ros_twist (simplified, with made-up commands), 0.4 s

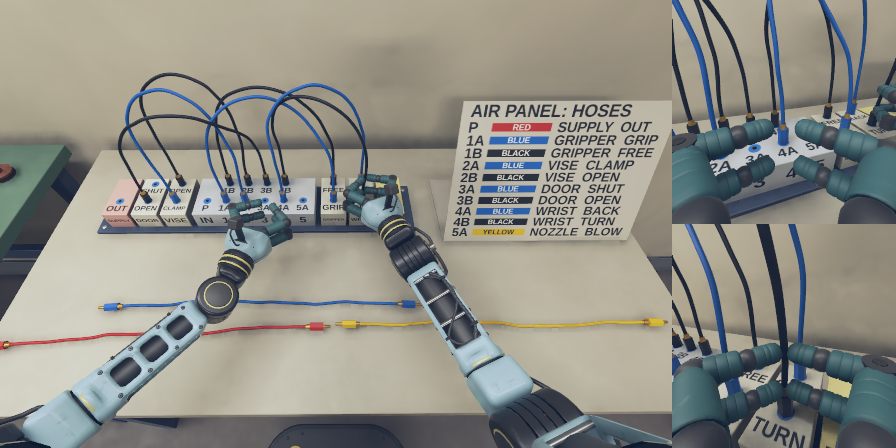R 626 -54 106, 92 39 -4, 39 -92 -4, 3, tips 19 -9 109, 19 10 109, -19 9 109, -19 -8 107. L 553 137 110, 96 -29 -4, -29 -96 -1, 15, tips 19 16 109, 19 -16 109, -19 -16 109, -19 16 109. Base. Head 0 54. Camera 124 0 643, 58 0 -81, 0 -100 0

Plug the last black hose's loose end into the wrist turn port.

right_twist: {linear: {x: -0.029, y: -0.013, z: 0.002}, angular: {x: 0.00, y: 0.00, z: 0.00}}
right_gripper: {position: 0.015}
right_thumb: {thumb_x: 0.000, thumb_y: -0.025, thumb_z: 0.004}
right_index: {index_x: 0.000, index_y: 0.026, index_z: 0.008}
right_middle: {middle_x: 0.000, middle_y: 0.027, middle_z: 0.008}
right_ring: {ring_x: 0.000, ring_y: -0.026, ring_z: 0.007}
left_twist: {linear: {x: 0.000, y: 0.000, z: 0.000}, angular: {x: 0.00, y: 0.00, z: 0.00}}
left_gripper: {position: 0.015}
left_thumb: {thumb_x: 0.000, thumb_y: 0.000, thumb_z: 0.000}
left_index: {index_x: 0.000, index_y: 0.000, index_z: 0.000}
left_middle: {middle_x: 0.000, middle_y: 0.000, middle_z: 0.000}
left_ring: {ring_x: 0.000, ring_y: 0.000, ring_z: 0.000}
cmd_vel: {linear: {x: 0.000, y: 0.000}, angular: {z: 0.000}}
head: {pan: 0.00, tilt: 0.00}
